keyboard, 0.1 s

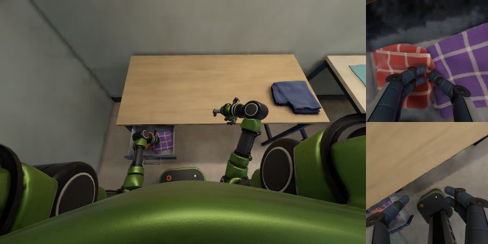R 227 674 340, -2 98 20, 90 10 -42, 70, tips 0 -44 145, 12 42 146, -12 43 147. L -221 970 298, -18 95 27, 95 24 -21, 3, tips 0 11 145, 12 -10 147, -12 -10 147. Base. Camera 1706, 0 91 42, 100 0 0

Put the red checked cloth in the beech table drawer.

L> f1
